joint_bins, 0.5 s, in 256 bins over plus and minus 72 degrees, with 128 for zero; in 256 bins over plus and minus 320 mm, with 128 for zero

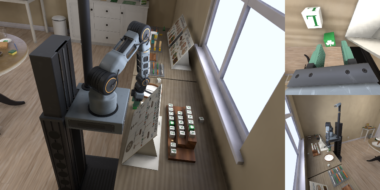R joints -57 49 122 22 18 21, 215 283 57, -17 -5 -98, 25 -97 1, 44. Torso joints 589. Base. Camera 257 -831 959, 0 80 -60, 99 7 10

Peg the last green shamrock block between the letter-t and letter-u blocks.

127 137 122 134 125 124 53 128 128 128 128
